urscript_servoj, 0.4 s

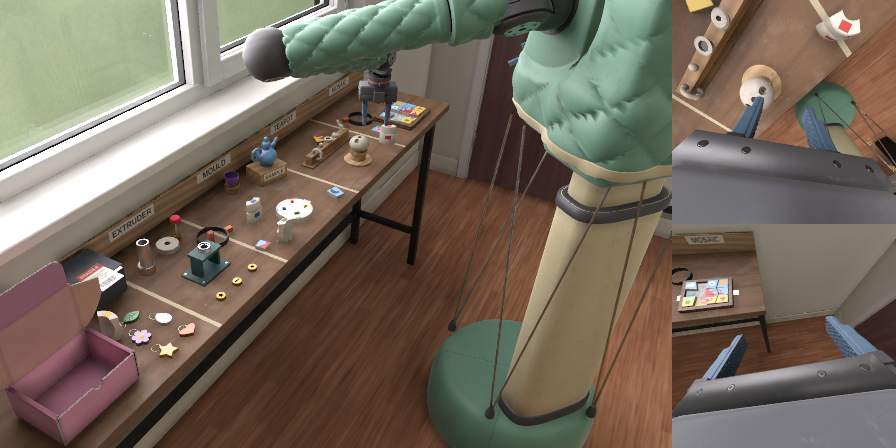R joints -3 31 -2 131 -143 66 -18, 658 -283 234, 74 34 -59, 56 -79 25, 110. L joints 51 70 -81 130 -118 77 41, 513 329 130, 1 -1 -100, -34 -94 1, 55. Torso joints 828. Base. Camera -1008 1116 927, 75 -33 -57, -38 -93 4
servoj([-0.0497, 0.5376, -0.0348, 2.2786, -2.5035, 1.1521, -0.3174]) # right
rq_move(0) # right
servoj([0.8940, 1.2238, -1.4075, 2.2611, -2.0628, 1.3397, 0.7239]) # left
rq_move(127) # left
set_torso([0.828])
set_base([0.000, 0.000, 0.0000])

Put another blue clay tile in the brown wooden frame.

servoj([-0.0485, 0.5375, -0.0353, 2.2762, -2.5033, 1.1521, -0.3178]) # right
servoj([0.8191, 1.4139, -1.4567, 2.3084, -2.1087, 1.1932, 0.3283]) # left
set_base([0.000, 0.000, 0.0001])
